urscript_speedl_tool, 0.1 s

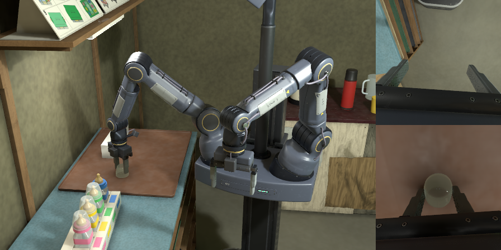R -307 951 1634, 0 100 0, 74 0 -67, 51. L 128 709 1102, 0 100 0, 93 0 -37, 110. Base. Camera 988, -1 41 91, 100 1 0

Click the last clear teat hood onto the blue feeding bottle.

speedl(in_tool([-0.008, 0.004, -0.089, 0.00, 0.00, 0.00]), a=5) # right
rq_move(160) # right
speedl(in_tool([0.000, 0.000, 0.000, 0.00, 0.00, 0.00]), a=5) # left
rq_move(0) # left
set_base([0.000, 0.000, 0.00])
